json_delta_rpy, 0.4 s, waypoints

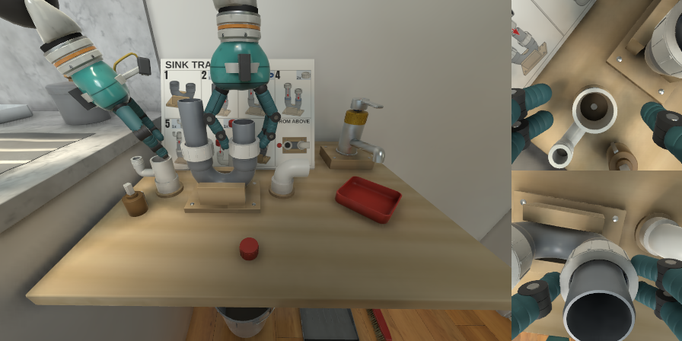R 514 27 134, 1 0 -100, 22 -98 0, 49, tips 0 -33 145, 12 33 146, -12 34 146. L 538 204 116, 23 -34 -91, -82 -57 1, 68, tips 0 43 145, 12 -42 146, -12 -42 146. Base. Head 1 31. Camera 199 1 256, 86 1 -51, 1 -100 0

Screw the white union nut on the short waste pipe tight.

{"right": {"position": {"x": -2.3, "y": 0.1, "z": -0.2}, "rotation": {"roll": 0.3, "pitch": 0.4, "yaw": -52.4}, "grip": 0.27, "thumb": {"thumb_x": 0.0, "thumb_y": 16.7, "thumb_z": -4.1}, "index": {"index_x": 0.0, "index_y": -14.6, "index_z": -3.0}, "middle": {"middle_x": 0.0, "middle_y": -15.6, "middle_z": -2.9}}, "left": {"position": {"x": -0.6, "y": 0.0, "z": 0.7}, "index": {"index_x": 0.0, "index_y": 0.5, "index_z": 0.0}}, "base": {"forward": 0.0, "left": -0.1, "turn_left": 0.0}, "head": {"pan": -0.1, "tilt": 0.0}}
